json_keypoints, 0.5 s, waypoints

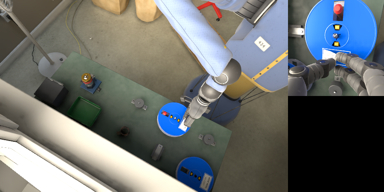R 636 -57 899, 21 7 -97, -93 -30 -22, 0, tips 0 -11 176, 15 8 178, -15 6 177. Base. Camera 958 -81 1742, -28 -24 -93, -72 70 4
{"arm": {"points": [610.3, -65.5, 1016.5, 644.8, -53.6, 901.7, 626.2, -59.5, 897.2], "thumb": [0.0, -11.5, 176.1], "index": [15.2, 8.3, 177.7], "middle": [-15.2, 6.4, 177.4]}, "base": [0.0, 0.0, 0.000]}

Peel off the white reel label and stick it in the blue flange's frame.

{"arm": {"points": [623.0, -61.9, 1015.0, 644.2, -53.4, 896.8, 625.4, -60.1, 894.6], "thumb": [0.0, -4.9, 173.2], "index": [15.2, 4.7, 176.3], "middle": [-15.2, 0.6, 175.4]}, "base": [0.0, 0.1, 0.000]}
